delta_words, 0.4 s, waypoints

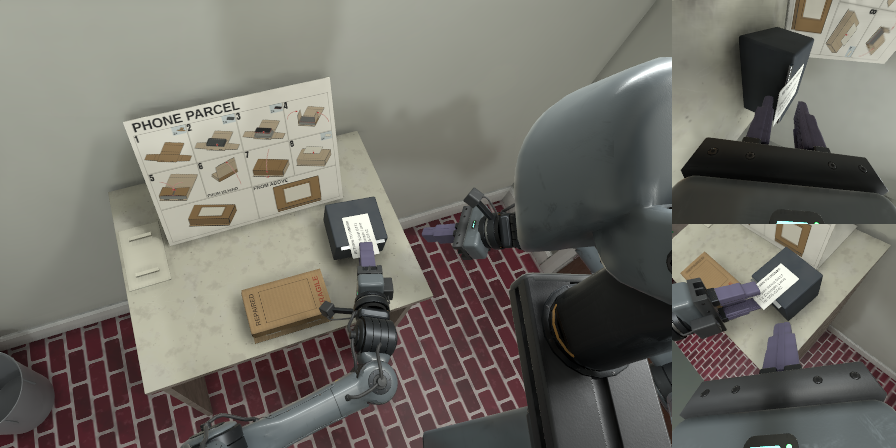R 264 872 421, -68 69 25, 34 0 94, 0. L 139 941 403, -1 33 94, -8 -94 33, 30. Base. Camera 1826, 7 89 45, 100 -8 0

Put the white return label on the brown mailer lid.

R right 0 open 1 L right 0 tipaway 0 close 27 B500500500
